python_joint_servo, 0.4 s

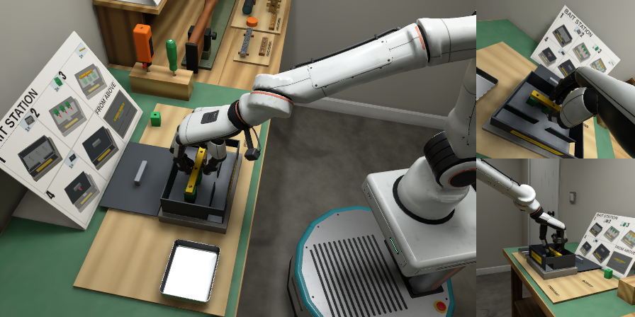R joints 10 9 109 -27 27 21, 678 -117 104, 6 -3 -100, 93 -37 7, 24, tips 21 44 176, 33 89 178, 9 90 178, -14 57 94, -31 55 84. Torso joints 418. Base. Camera 740 451 852, -17 -60 -78, -98 20 6
arm.servo_j([0.169, 0.157, 1.896, -0.476, 0.470, 0.368])
arm.gripper.move(0.024)
arm.move_thumb(0.021, 0.044, 0.176)
arm.move_index(0.033, 0.089, 0.178)
arm.move_middle(0.009, 0.090, 0.178)
arm.move_ring(-0.014, 0.057, 0.094)
arm.move_little(-0.031, 0.055, 0.084)
torso.move(0.418)
base.move(0.000, 0.000, 0.000)

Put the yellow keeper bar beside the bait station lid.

arm.gripper.move(0.018)
arm.move_thumb(0.021, 0.051, 0.176)
arm.move_index(0.033, 0.090, 0.178)
arm.move_little(-0.030, 0.055, 0.084)
